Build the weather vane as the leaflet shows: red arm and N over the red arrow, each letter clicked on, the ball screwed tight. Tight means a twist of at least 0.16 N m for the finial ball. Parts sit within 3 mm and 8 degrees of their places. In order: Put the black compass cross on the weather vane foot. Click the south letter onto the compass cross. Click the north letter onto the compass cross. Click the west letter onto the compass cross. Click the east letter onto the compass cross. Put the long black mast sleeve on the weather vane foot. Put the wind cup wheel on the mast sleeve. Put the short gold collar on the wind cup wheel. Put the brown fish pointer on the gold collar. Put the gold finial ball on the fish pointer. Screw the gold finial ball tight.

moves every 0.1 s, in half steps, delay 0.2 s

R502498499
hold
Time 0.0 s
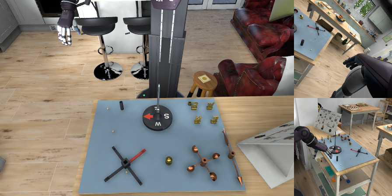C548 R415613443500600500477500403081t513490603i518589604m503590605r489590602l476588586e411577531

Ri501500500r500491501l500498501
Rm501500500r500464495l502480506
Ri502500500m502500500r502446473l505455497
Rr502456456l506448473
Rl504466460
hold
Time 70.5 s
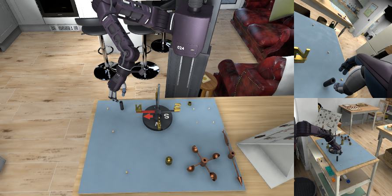C548 R468657389500600500430500429029t513519604i520560606m506560605r492533556l482534549e454581458

hold
hold
R504498501
hold
R504498499
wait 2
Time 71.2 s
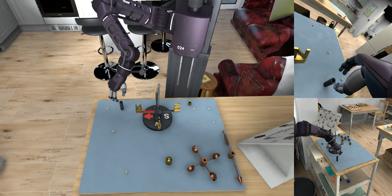C548 R468657389500600500430500429029t513519604i520560606m506560605r492533556l482534549e455580458

hold
R502518501e493520496
R505538503e483542493
R503554503e478560490
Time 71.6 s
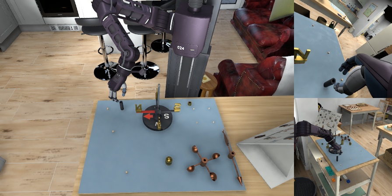C548 R468659389500600500430500429029t513519604i520560606m506560605r492533556l482534549e454582457

R502558501e477564492
R502550501e481560493
R502536501e487544498
R502518501e492528500
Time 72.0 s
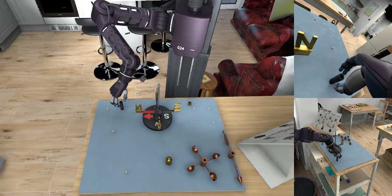C548 R468669389500600500430500429029t513519604i520560606m506560605r492533556l482534549e450594455

hold
hold
hold
Rt500504500i499494499m500495500l501499501
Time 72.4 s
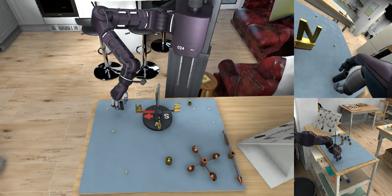C548 R468671389500600500430500429029t513519604i520560606m506560605r492533556l482534549e449597455

hold
Rt499504500i500494500
Rt499504500i500496500m500495500
Rt500504500i500496500m500495500
Ri500495500m500495500
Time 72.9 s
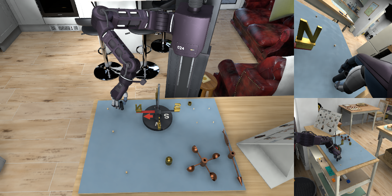C548 R468671389500600500430500429018t513523604i520554605m506555605r492533556l482533550e449597455

Rt500504500i500496500m500495500
Rt500504500i500495500m500495500
Rt500499500i500499500m500497500
Rt501506498i499497499m499498499r500501499
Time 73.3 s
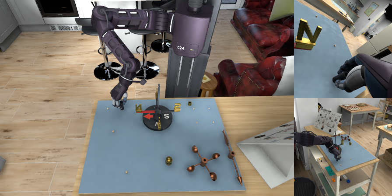C548 R468671389500600500430500429011t513526605i520550606m506549606r492533556l482533550e449597455

Rt501513496i499495498m499496497r500500498l500500498
Rr500500497
R502496499i499494498m500495498l501500498
R504484499i499493498r500500497l501500498
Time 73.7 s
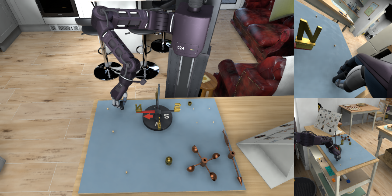C548 R468671389500600500430500429009t513528604i520549606m505548605r492533554l482533549e449597455

R506466498
R520444496m500496498r500500498l500500498
R535424492i498493497r500500498l500500498
R550406487e526444490
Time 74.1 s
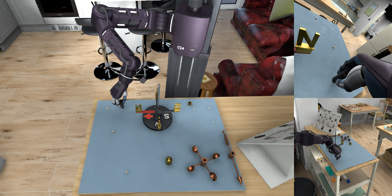C548 R471663388500600500430500429008t512528604i521549606m505547605r492533551l483533546e449594456

R557394483r500500498l500500498e535434485
R561390482t502512496i498492497r500501498l500501498e546420486
R563390481t502510497i498493498m500497499e560406490
R563390481e569408494
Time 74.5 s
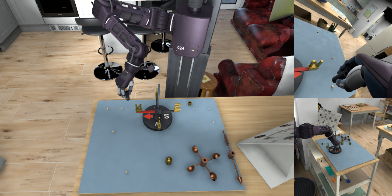C548 R480645385500600500430500429008t512528604i520549605m505547605r492533549l482533544e456581453

R566392482r500501499l500501499e575412498
R570394481t501510497i499492497e574426497
R573398478e582432494
R574418476e578448487
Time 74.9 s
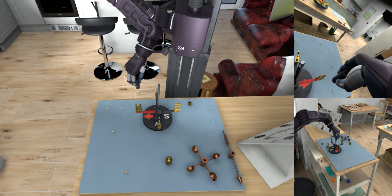C548 R495620380500600500430500429008t513528604i520549606m505547605r492535548l482534543e471563452

R574442476r499501499l500501500e569466479
R566468478t501511496i498492497e560478478
R554484479t502513496i498491497m500496498e557480483
R532494488t502511496i498492497r500501500e537488491
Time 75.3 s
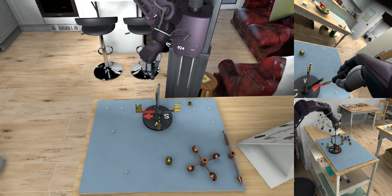C548 R508610376500600500430500429008t512528604i521549605m505547605r491535547l482535543e486555449

Rt502510497m500497498e514496498
hold
Rm500497499
hold
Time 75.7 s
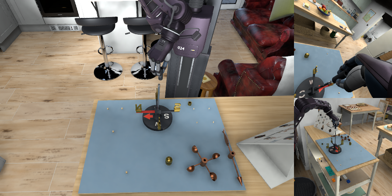C548 R511609374500600500430500429008t512528604i520549605m505547604r492536547l482535543e491553448

R502508501498500501500
R501526502494500502500
R499534502492500502500
R499526502
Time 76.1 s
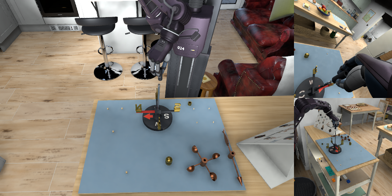C548 R511611374500600498430498429008t512528604i520549605m505547605r492536547l482535543e490553448

R501518502
R502516501
R504512501
hold
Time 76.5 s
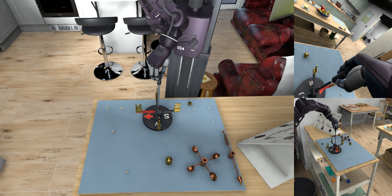C548 R511616375499600496430496429008t512528604i520549605m505547605r492536547l482535543e490554447

R502500501
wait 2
R502518499
R502538499
R502552501494500495500
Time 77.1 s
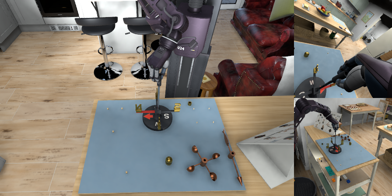C548 R511618375499600496430496429008t512528604i520549605m505547605r492536547l482535543e489555446

R501556502488500489500e464528486
R499556504482500482500e442542488
R497554505479500477500e431550494
R497552505475500474500e428558497
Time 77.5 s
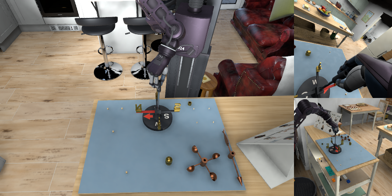C548 R511628375504599491430496429008t512528604i520549605m505547605r492536547l482535543e483560443

R499550504475500474500e429564499
R501554504476500476500
R501558504482500480500e449570490
R502562501488500489500e459572483
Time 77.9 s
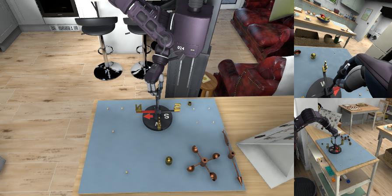C548 R510640375523593472429497430007t512528604i520549605m505547605r492536547l482535543e469572443

R504560501t503512496i498490496
R504546501t503513496i497489496m500497499
R504530501t504515495i497488495
Rm500496498
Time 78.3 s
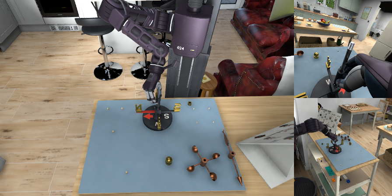C548 R510651375527591468429496430007t512528604i521549605m505547604r492536547l482535543e464584439

Ri498487495
Rm500496499
hold
hold
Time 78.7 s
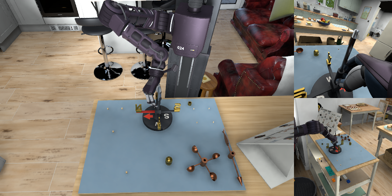C548 R510653375527590467429496430007t513529604i521550606m505547604r492536547l482535543e464585438

R506502498500498500500t501507498i498493498m500498499
R506502498500496500500t499500500i499500500m500500499
R506500498500498500500t500498500i500502500m500503500
R502496501t500496500i500504500m500505500
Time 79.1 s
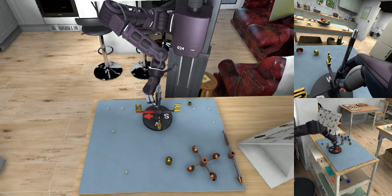C548 R510653375528590467429496429008t513528604i521550606m505547604r492536547l482535543e464585439

R495482510t500489500i500511499m500514501r500500501l500500501
R482466522t500488500i499512499m500515501r500500503l500498504
R472452531500502500500t500492501i499508500m500510501r500499503l500499503
R467448529t500497500r500498505l501498504e478470559
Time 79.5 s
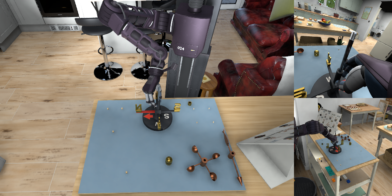C548 R509650377528590467430496429027t513519604i521560605m505558605r492536548l481535544e462584442

R461460495506500505500r500498504l500500502
R458478456511500509500i500499500r500500503e497496505
R458492417517500514500r500500502l500500501e515510466
R464498394520500517500r500500502l500500501
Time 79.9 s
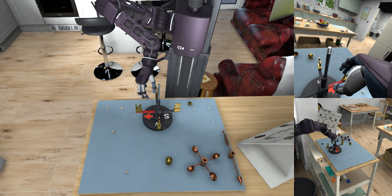C548 R500642377525592470429497429033t513516604i520563606m505562605r492534553l482534548e459580449

R478498379523500522500
R495500372526500524500l500500501
R508502372524500524500
R514504379521500523500l501499501
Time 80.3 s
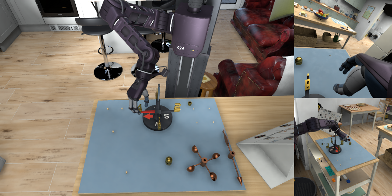C548 R494642354513598487430500429033t513516604i520562606m505562605r492534555l481534549e471582433

R514506406516500518500l501499501
R512504436510500512500
R505502469
R503500491
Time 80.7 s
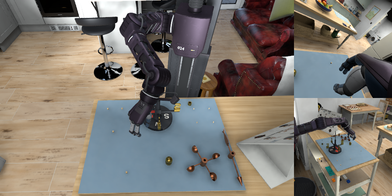C548 R496643333501600501430501429033t513516604i520562606m505562605r492534555l482533550e490591416

hold
hold
B500500504
B500500516
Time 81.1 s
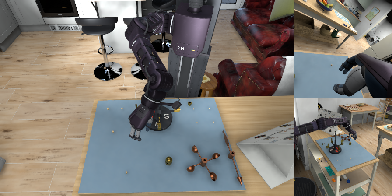C548 R496643333500600500430500429033t513516604i520562606m505562605r492534555l482533550e492592415

B500500533
B500500550
B500499562
B500499567
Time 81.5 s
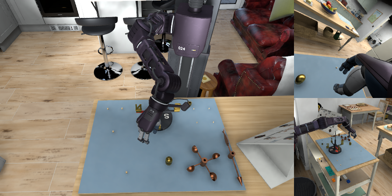C548 R509643328500600500436500423033t513516604i520562606m505562605r492534555l482533550e499592409

B500499569
B499500564
R502498501 B499500554
B500500541
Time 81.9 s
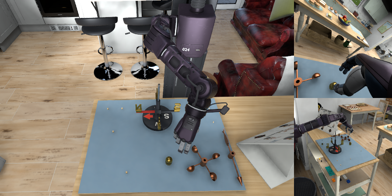C548 R540644320500600500452500412033t513516604i520562606m505562605r492534555l482533550e514592399

B500500523
hold
hold
hold
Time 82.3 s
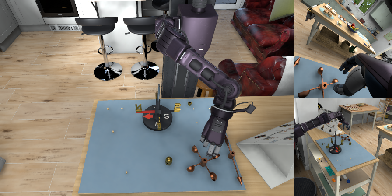C548 R554644319500600500459500409033t513516604i520562606m505562605r492534555l482533550e522592395

hold
hold
R502518501
R501538502
